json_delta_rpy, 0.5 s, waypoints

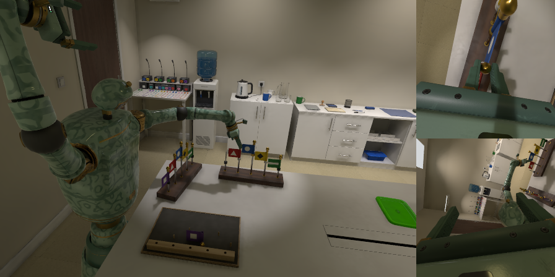R 205 -248 894, 25 95 -21, 46 -31 -84, 110. L 616 537 229, 44 4 -90, 9 -100 0, 20. Base. Camera 685 -914 901, -17 90 -40, 98 20 3

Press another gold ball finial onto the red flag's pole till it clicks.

{"right": {"position": {"x": 1.9, "y": 2.0, "z": 0.3}, "rotation": {"roll": -0.1, "pitch": 0.1, "yaw": 0.0}}, "left": {"position": {"x": 0.3, "y": 1.2, "z": 0.9}, "rotation": {"roll": -0.3, "pitch": 5.2, "yaw": 0.0}, "grip": 0.00}, "base": {"forward": 0.1, "left": 0.0, "turn_left": 0.0}}
